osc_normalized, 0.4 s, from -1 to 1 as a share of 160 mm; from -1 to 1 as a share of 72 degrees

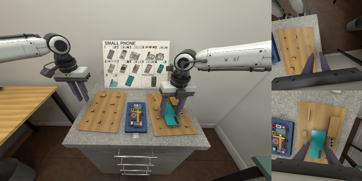R 451 -166 28, -7 0 -100, 5 -100 0, 64. L 508 266 67, 0 0 -100, 2 100 0, 23. Base. Head 0 40. Camera 155 0 417, 77 0 -64, 0 -100 0

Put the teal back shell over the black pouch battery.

[0.003, 0.001, -0.006, 0.000, 0.000, 0.000, 0.12, 0.000, 0.000, 0.000, 0.000, 0.000, 0.000, 0.63, 0.000, 0.000, 0.000, 0.000, 0.000]
